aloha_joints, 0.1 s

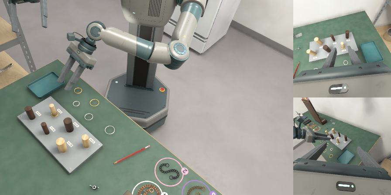R joints -7 69 47 134 -94 80 36, 491 -462 301, 77 25 -58, 8 -95 -30, 128. L joints 79 -6 -74 87 -134 77 48, 660 -273 174, 51 -43 -74, -64 -77 0, 46. Torso joints 689. Camera 1278 70 923, -64 0 -77, -13 99 11
[1.381, -0.098, -1.294, 1.515, -2.332, 1.350, 0.841, 0.36, -0.121, 1.207, 0.821, 2.332, -1.649, 1.402, 0.634, 1.00, 0.689]

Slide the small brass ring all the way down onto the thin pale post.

done
